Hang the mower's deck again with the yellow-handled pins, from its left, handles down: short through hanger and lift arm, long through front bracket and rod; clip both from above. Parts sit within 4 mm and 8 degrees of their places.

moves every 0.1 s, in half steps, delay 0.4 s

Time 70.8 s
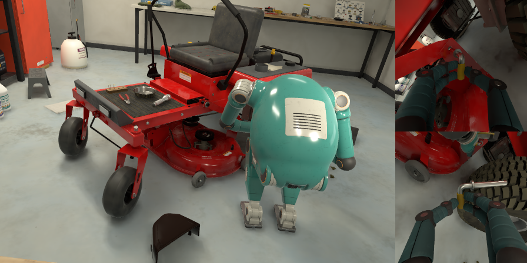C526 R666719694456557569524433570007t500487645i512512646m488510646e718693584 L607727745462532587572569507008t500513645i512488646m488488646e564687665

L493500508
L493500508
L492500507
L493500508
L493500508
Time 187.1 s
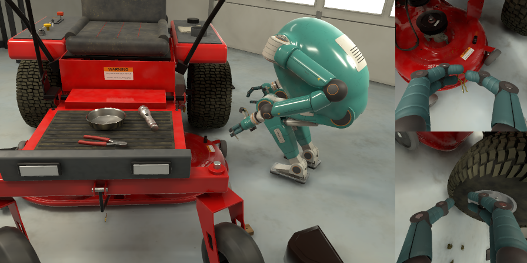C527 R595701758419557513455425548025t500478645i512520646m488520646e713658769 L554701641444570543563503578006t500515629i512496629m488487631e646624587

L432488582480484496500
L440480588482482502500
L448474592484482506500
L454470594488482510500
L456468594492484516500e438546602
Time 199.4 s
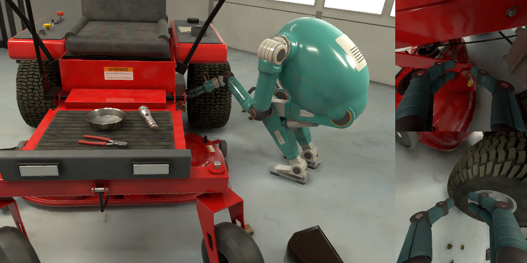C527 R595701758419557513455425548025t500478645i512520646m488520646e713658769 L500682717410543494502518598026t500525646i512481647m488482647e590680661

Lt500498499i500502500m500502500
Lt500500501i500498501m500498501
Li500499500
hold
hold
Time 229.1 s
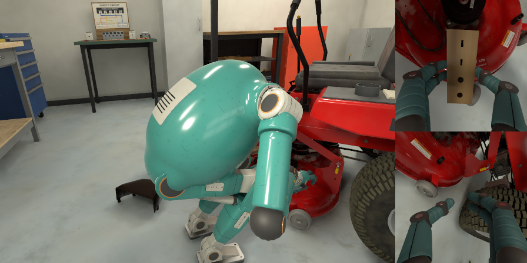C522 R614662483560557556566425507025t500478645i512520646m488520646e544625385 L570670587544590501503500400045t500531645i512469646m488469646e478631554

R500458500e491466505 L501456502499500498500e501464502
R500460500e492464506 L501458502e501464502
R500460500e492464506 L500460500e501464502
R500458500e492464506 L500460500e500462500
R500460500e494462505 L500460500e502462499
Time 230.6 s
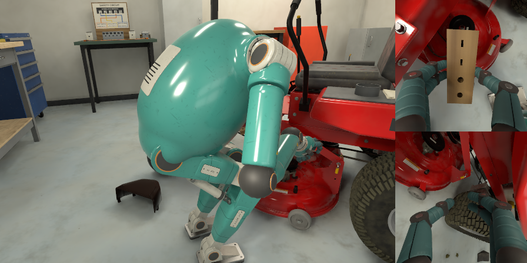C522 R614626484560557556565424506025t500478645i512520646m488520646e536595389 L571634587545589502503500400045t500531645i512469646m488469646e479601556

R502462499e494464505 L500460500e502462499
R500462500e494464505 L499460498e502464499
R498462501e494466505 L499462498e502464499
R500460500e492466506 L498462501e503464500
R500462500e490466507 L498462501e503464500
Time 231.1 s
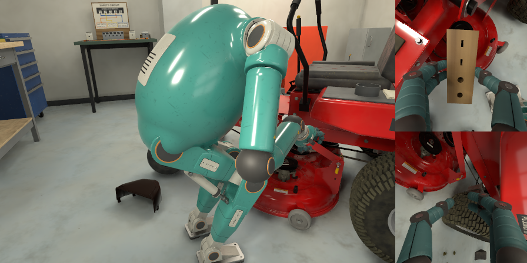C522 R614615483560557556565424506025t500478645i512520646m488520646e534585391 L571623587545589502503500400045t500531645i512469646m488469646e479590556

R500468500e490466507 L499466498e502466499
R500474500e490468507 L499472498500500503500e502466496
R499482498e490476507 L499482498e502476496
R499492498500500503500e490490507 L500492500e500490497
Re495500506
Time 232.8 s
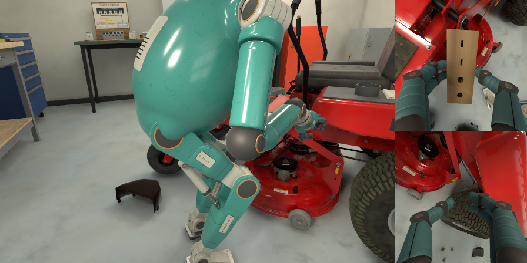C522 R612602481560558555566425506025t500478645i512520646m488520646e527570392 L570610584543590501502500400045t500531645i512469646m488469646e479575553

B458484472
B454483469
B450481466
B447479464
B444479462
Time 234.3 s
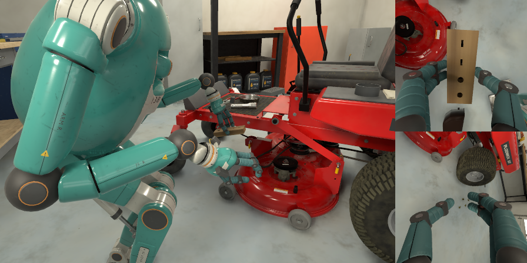C522 R530602400576557530564425481025t500478645i512520646m488520646e419570349 L529610512541590485466500406045t500531645i512469646m488469646e433575517

B435476456
B437476458
B439477459
B442479461
B446480464
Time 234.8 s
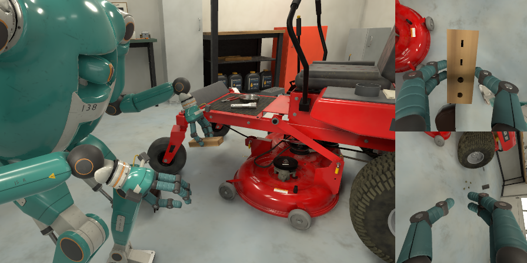C522 R483601375580557516559425471025t500478645i512520646m488520646e365570344 L502610485538590478450500413045t500531645i512469646m488469646e408575506

B450481466
B453482468
B457483471
B462485475
B467487478
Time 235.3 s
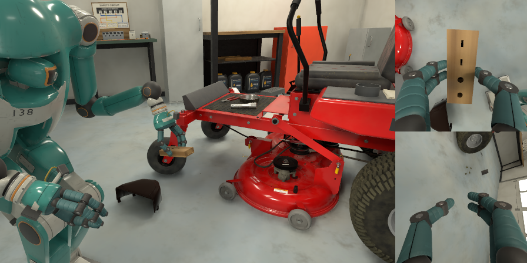C522 R439601359582557503554425462025t500478645i512520646m488520646e317570347 L474609466534590473437500422045t500531645i512469646m488469646e384575501

B472489480
B477491484
B482492488
B487494492
B493497495
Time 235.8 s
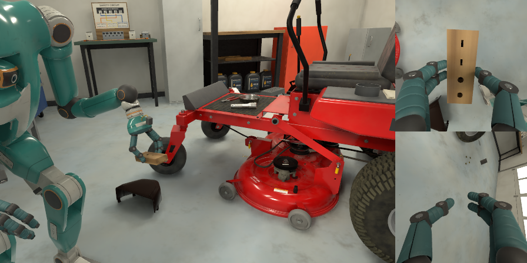C522 R407601352582557495550425456025t500478645i512520646m488520646e284570353 L453609454531590469429500429045t500531645i512469646m488469646e368575499

hold
B499502500
B497503501
B495505500
B493506500
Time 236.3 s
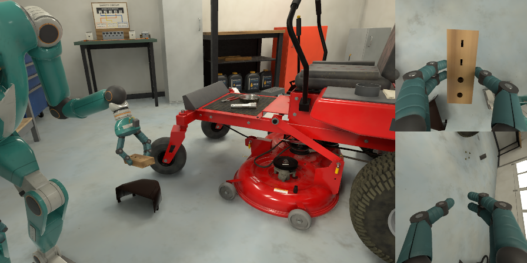C522 R394601351582557491548425454025t500478645i512520646m488520646e272570356 L444609451530590468426500432045t500531645i512469646m488469646e361575499

B492508501
B491510501
B489512501
B487513501
B486515501
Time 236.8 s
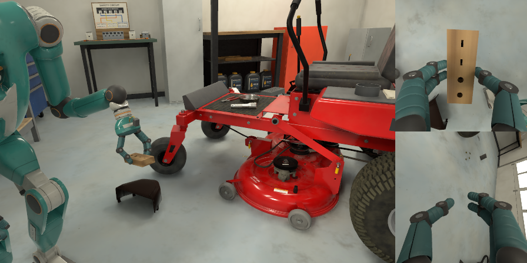C522 R393601353581557491548425454025t500478645i512520646m488520646e271570359 L444610453529590468426500432045t500531645i512469646m488469646e360575501

B485516501
B483518502
B481519502
B480521502
B479523502
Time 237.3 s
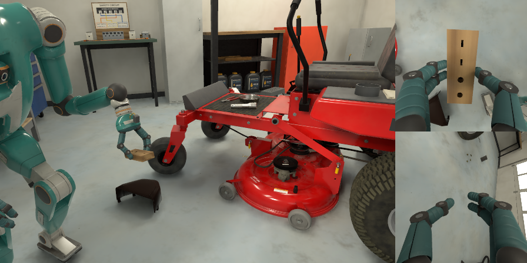C522 R392601363581557491548425454025t500478645i512520646m488520646e270570368 L442609463530590468427500432045t500531645i512469646m488469646e358575511

B477524502
B476525502
B475526503
B473528503
B472529502
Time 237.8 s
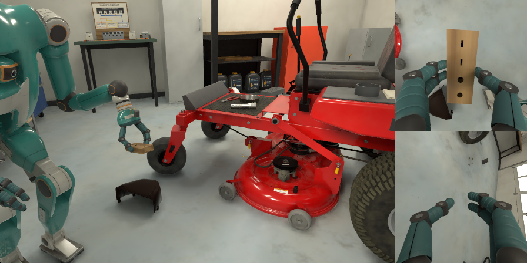C522 R389601378581557492548425455025t500478645i512520646m488520646e267570382 L438609478530590468427500432045t500531645i512469646m488469646e354575526

B471531502
B470532503
B469533503
B469533503
B467534503
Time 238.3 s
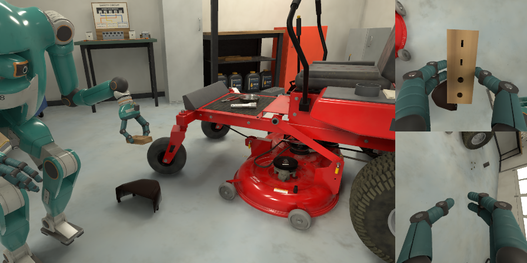C522 R385601399582557493549425455025t500478645i512520646m488520646e263570402 L433610500530590469428500431045t500531645i512469646m488469646e349575546

B467535503
B466536503
B465537504
B464538504
B463539503
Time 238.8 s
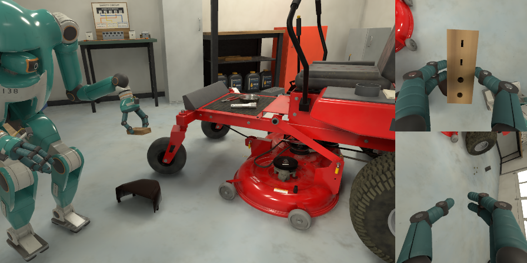C522 R380601424582557494549425456025t500478645i512520646m488520646e258570426 L427610525530590469429500430045t500531645i512469646m488469646e342575571

B463539503
B463539504
B462539504
B462539503
B462540503
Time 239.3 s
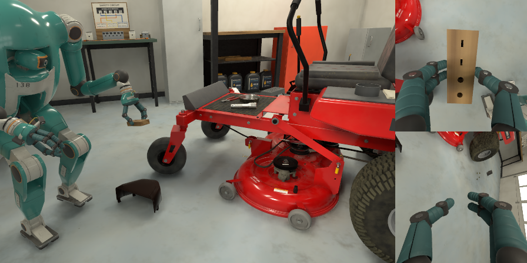C522 R374601452582557495550425456025t500478645i512520646m488520646e252570453 L420609554531590469429500429045t500531645i512469646m488469646e335575599

B462541504
B461541504
Lt500485497i500513497m500514497 B461541504
B462540504
B462540503
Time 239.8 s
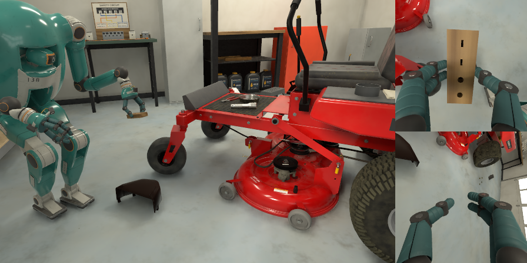C522 R367601482582557496550425457025t500478645i512520646m488520646e245570481 L412609585531590470430500428045t500531645i512469646m488469646e326575628

B462540503
B462540504
B463539504
B463539503
B464538503
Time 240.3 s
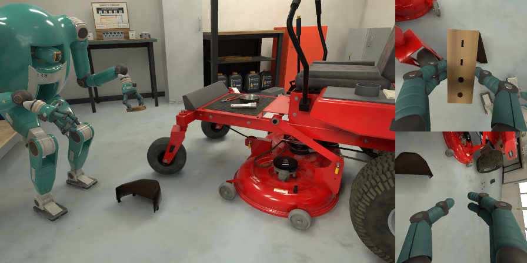C522 R360602513582557497551425458025t500478645i512520646m488520646e238570510 L403610616532590470431500427045t500531645i512469646m488470646e317575658

B464538504
B464537504
B465537503
B466536503
B467535503
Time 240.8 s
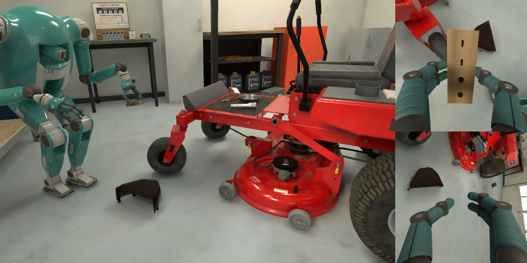C522 R353601543582557498552425458025t500478645i512520646m488520646e230570538 L394609647532590470432500426045t500531645i512470646m488470646e307575687

B468534503
B469533503
B470532503
B471531503
B471530503
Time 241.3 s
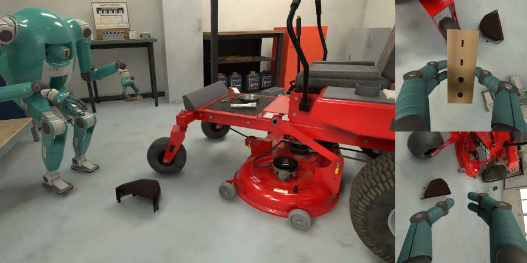C522 R345601570582557499552425459025t500478645i512520646m488520646e223570564 L386610675532590471433500425045t500531645i512470646m488470646e298575714

B472528502
B474527502
B476526502
B477525502
B478524502
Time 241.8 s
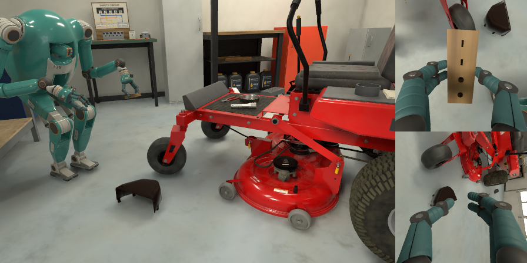C522 R339601594582557500553425460025t500478645i512520646m488520646e217570586 L378610699533590471434500425045t500531645i512470646m488470646e290575738

B479522502
B480520502
B482518502
B484517502
B485516501
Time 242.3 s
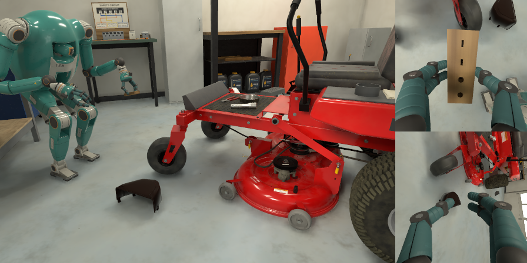C522 R333601613582557501553425460025t500478645i512520646m488520646e211570604 L371609718533590472435500424045t500531645i512470646m488470646e283575756

B487515501
B488513501
B490511501
B491509501
B493507501
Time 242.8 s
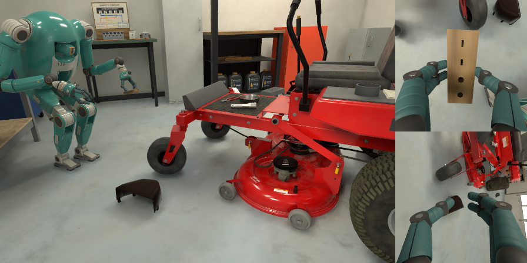C522 R329601627582557501553425460025t500478645i512520646m488520646e207570617 L367610732533590472435500424045t500531645i512470646m488470646e278575769

B495505501
B496504500
hold
hold
hold
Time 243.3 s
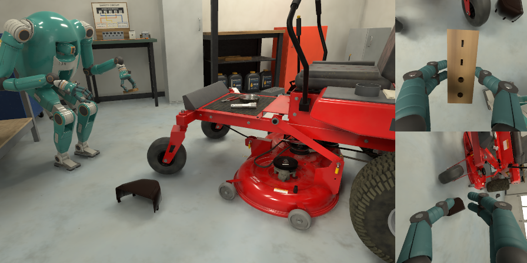C522 R327601635582557502553425461025t500478645i512520646m488520646e205570625 L364609740533590472436500423045t500531645i512470646m488470646e275575777

hold
hold
B500502500
B500503499
B500503499
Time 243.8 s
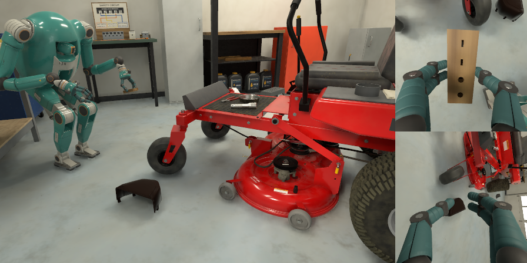C522 R326601636582557502553425461025t500478645i512520646m488520646e204570626 L363609741533590472436500423045t500531645i512470646m488470646e275575778

B500504498
B500505498
B500507498
B500508498
B501508497
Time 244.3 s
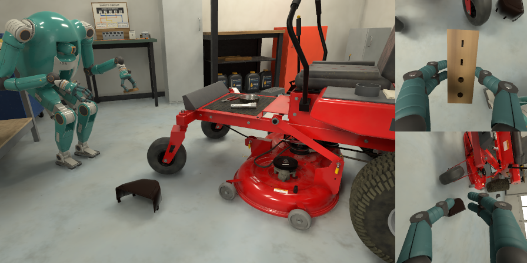C522 R327601637582557501553425461025t500478645i512520646m488520646e205570627 L364609742533590472435500424045t500531645i512470646m488470646e275575779

B501509497
B501510497
B500512497
B500513496
B501513495
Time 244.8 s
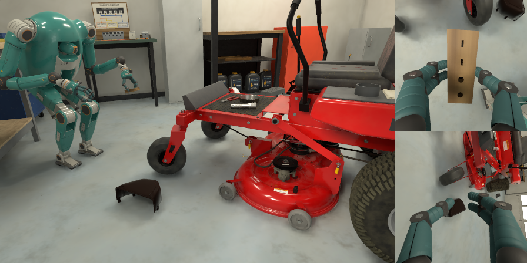C522 R328601639582557501553425460025t500478645i512520646m488520646e205570630 L366609745533590472435500424045t500531645i512470646m488470646e277575782

B501514495
B501515495
B501516495
B501517495
B501518494
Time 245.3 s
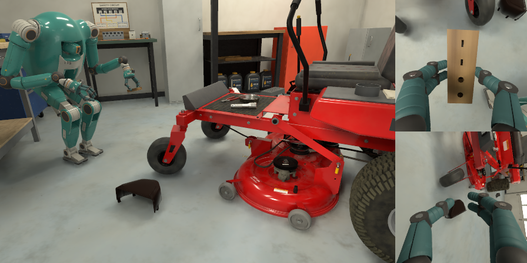C522 R330601644582557499552425459025t500478645i512520646m488520646e207570637 L370609749533590471434500425045t500531645i512470646m488470646e281575788

B501519494
B501520494
B501521493
B501522493
B501523493
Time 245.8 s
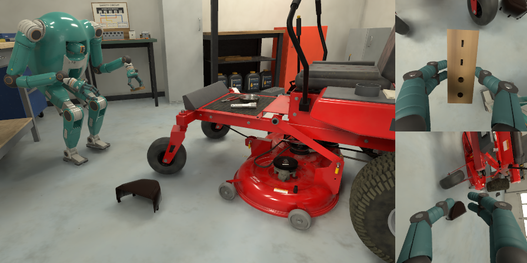C522 R333601651582557498551425458025t500478645i512520646m488520646e210570646 L375609755532590470432500427045t500531645i512470646m488470646e287575795

B502523492
B502524492
B501525492
B501526492
B502527491
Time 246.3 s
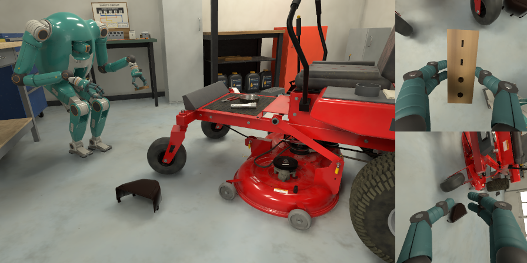C522 R337601659582557496550425457025t500478645i512520646m488520646e214570657 L382609762531590470430500428045t500531645i512470646m488470646e295575804

B502528491
B502528491
B501528491
B501529491
B502531490
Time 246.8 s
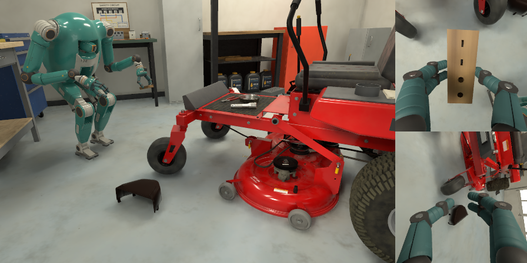C522 R342601669582557493549425455025t500478645i512520646m488520646e219570671 L390609770530590469428500431045t500531645i512470646m488470646e305575815

B502531490
B502532490
B502532490
B502532489
B502534489
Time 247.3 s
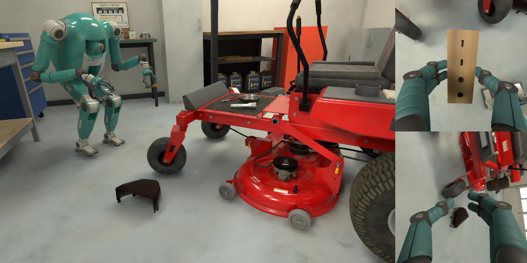C522 R348601680581557490547425453025t500478645i512520646m488520646e225570686 L400609779529590468425500433045t500531645i512470646m488470646e316575827

B502534489
B502535489
B502535489
B502536488
B502536488
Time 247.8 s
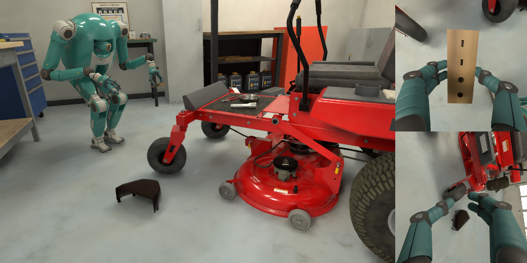C522 R356601692581557487545425452025t500478645i512520646m488520646e233570703 L411609789528590466423500436045t500531645i512470646m488470646e329575840

B502536488
B503537488
B503538488
B502539488
B502539488
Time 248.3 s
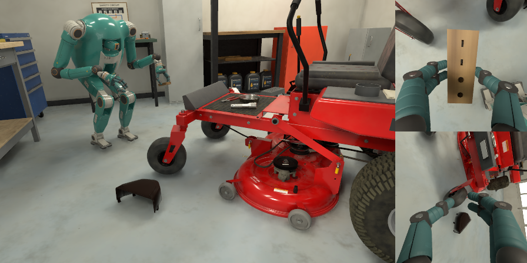C522 R364601705580557483543425450025t500478645i512520646m488520646e242570721 L424610799526590465420500440045t500531645i512470646m488470646e344575854

B502539488
B503538487
B503539487
B502539487
B502540487
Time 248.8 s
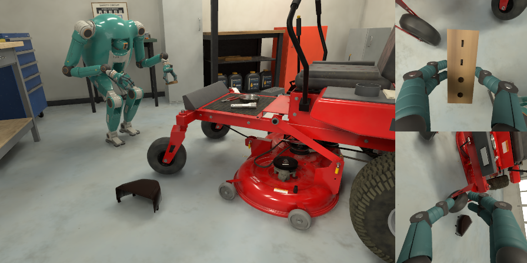C522 R374601718579557479541425448025t500478645i512520646m488520646e253570739 L438609809524590464417500444045t500531645i512470646m488470646e361575868

B503541487
B503541487
B502540487
B502540487
B503541487
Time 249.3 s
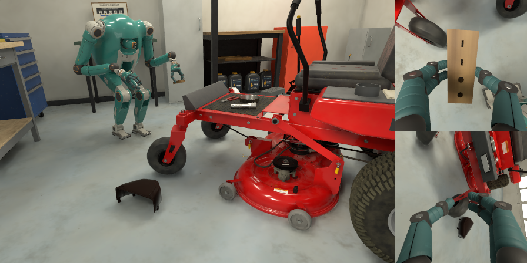C522 R385601731578557475538425446025t500478645i512520646m488520646e264570758 L453609819523590463415500448045t500531645i512470646m488470646e379575881

B503541487
B503542487
B502542487
B502541487
B503541486
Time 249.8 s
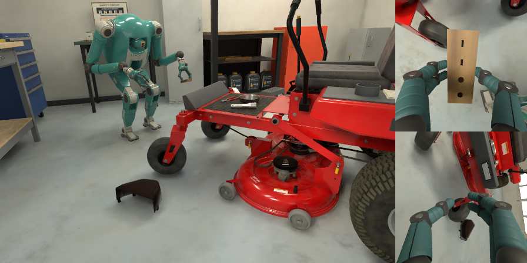C522 R396601744577557471535425444025t500478645i512520646m488520646e278570777 L470609828521590462412500452045t500531645i512470646m488470646e399575894

B503541486
B503541487
B502541487
B502541487
B503541487
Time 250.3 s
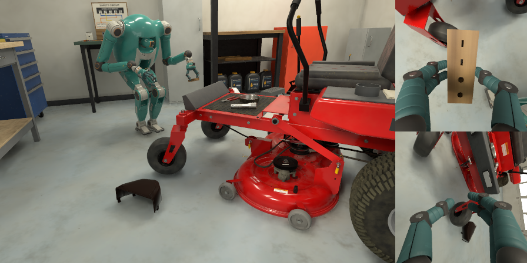C522 R409601756575557468532425442025t500478645i512520646m488520646e292570795 L487609837519590461410500457045t500531645i512470646m488470646e419575906

B503541487
B502540487
B502540487
B503540487
B503540487
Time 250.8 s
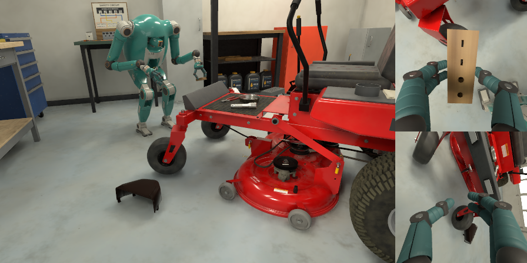C522 R422601768573557464529425441025t500478645i512520646m488520646e308570813 L504609845517590460408500462045t500531645i512470646m488470646e440575917

B503540487
B502540487
B502540487
B502539488
B502538488
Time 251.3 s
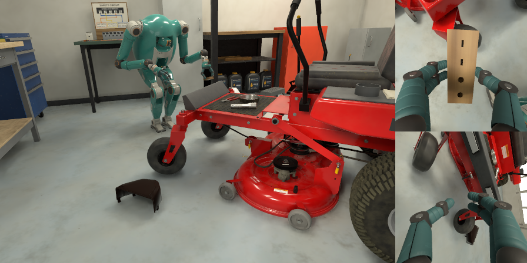C522 R436601778572557460526425439025t500478645i512520646m488520646e324570829 L521610851515590459406500466045t500531645i512470646m488470646e461575927

B503538488
B503537488
B502537488
B502537488
B502536488
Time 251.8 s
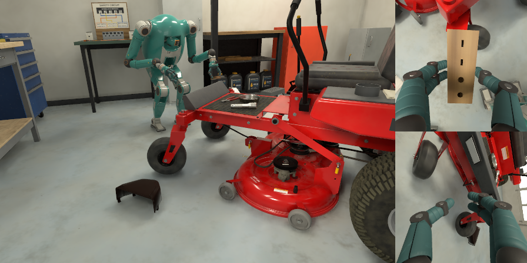C522 R449601788570557457523425438025t500478645i512520646m488520646e340570845 L538610857513590458404500471045t500531645i512470646m488470646e481575935

B502536488
B502535489
B502535489
B502534489
B502533489
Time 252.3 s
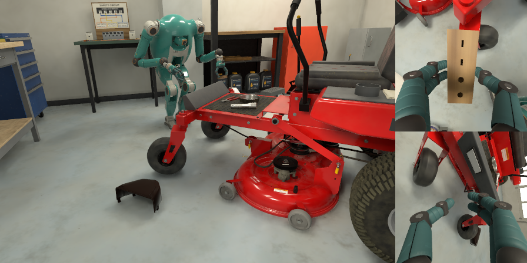C522 R462601797567557454520425437025t500478645i512520646m488520646e356570859 L554610861511590458403500475045t500531645i512470646m488470646e501575942

B502533489
B502533490
B502532490
B502531490
B502530490
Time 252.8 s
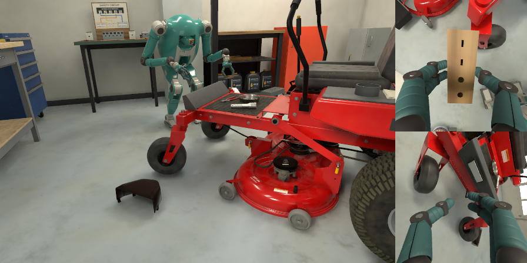C522 R475601805565557451518425436025t500478645i512520646m488520646e371570871 L569609865509590457402500479045t500531645i512470646m488470646e520575948

B502529491
B502529491
B502528491
Lt500483496i500512498 B501527491
B501526491
